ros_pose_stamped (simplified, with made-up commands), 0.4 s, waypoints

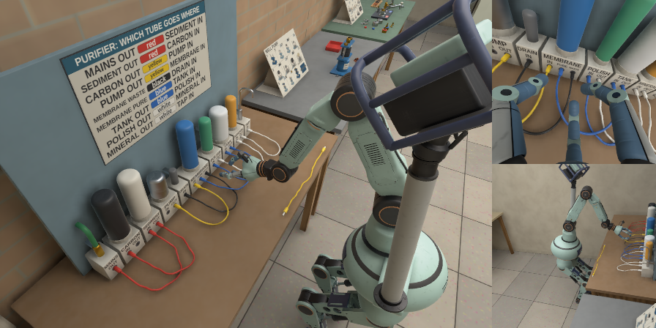R 539 40 937, 89 -2 -46, -12 -97 -19, 47, tips 0 -53 147, 18 10 146, -18 10 146. Base. Camera 48 754 1766, 37 -63 -68, -86 -51 0
pose: {position: {x: 0.5385, y: 0.0397, z: 0.9372}, orientation: {x: -0.849, y: 0.102, z: -0.517, w: 0.049}}
gripper: {position: 0.0465}
thumb: {thumb_x: 0.0000, thumb_y: -0.0525, thumb_z: 0.1466}
index: {index_x: 0.0178, index_y: 0.0102, index_z: 0.1463}
middle: {middle_x: -0.0181, middle_y: 0.0103, middle_z: 0.1463}
base: {forward: 0.0000, left: 0.0000, turn_left: 0.000}

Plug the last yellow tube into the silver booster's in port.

pose: {position: {x: 0.5122, y: -0.0062, z: 0.9327}, orientation: {x: -0.883, y: -0.081, z: -0.454, w: -0.084}}
thumb: {thumb_x: 0.0000, thumb_y: -0.0527, thumb_z: 0.1466}
index: {index_x: 0.0175, index_y: 0.0098, index_z: 0.1466}
middle: {middle_x: -0.0174, middle_y: 0.0101, middle_z: 0.1465}
base: {forward: 0.0001, left: 0.0000, turn_left: 0.000}
